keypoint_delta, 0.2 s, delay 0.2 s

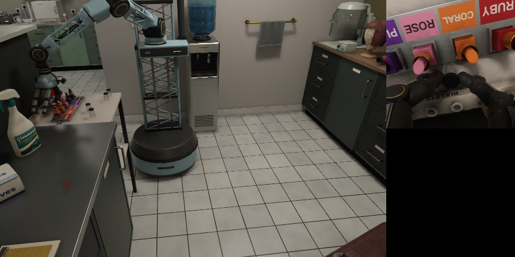R -777 579 1299, -1 100 -4, -15 -4 -99, 20, tips 0 -23 175, 30 121 161, 0 20 177, -30 121 160. Base. Camera 1486, -1 50 87, 100 2 0

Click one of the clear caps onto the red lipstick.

R502455466498499484501500515t500526488i500488509m500460479r500488509 B500500500
